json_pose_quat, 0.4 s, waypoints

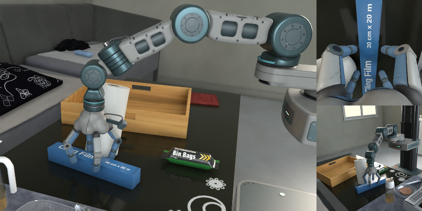R 708 209 52, 2 1 -100, 80 60 2, 93, tips 0 -57 157, 56 0 157, 0 56 158, -55 0 157. Camera 331 920 525, 23 -91 -35, -96 -28 7
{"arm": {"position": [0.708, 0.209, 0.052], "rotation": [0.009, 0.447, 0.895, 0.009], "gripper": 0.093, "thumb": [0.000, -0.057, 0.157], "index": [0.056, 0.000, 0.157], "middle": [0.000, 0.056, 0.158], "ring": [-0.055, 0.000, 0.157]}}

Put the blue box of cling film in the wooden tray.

{"arm": {"position": [0.711, 0.207, 0.028], "rotation": [0.012, 0.451, 0.893, 0.012], "gripper": 0.079, "thumb": [0.000, -0.052, 0.157], "index": [0.052, 0.000, 0.158], "middle": [0.000, 0.052, 0.158], "ring": [-0.052, 0.000, 0.158]}}
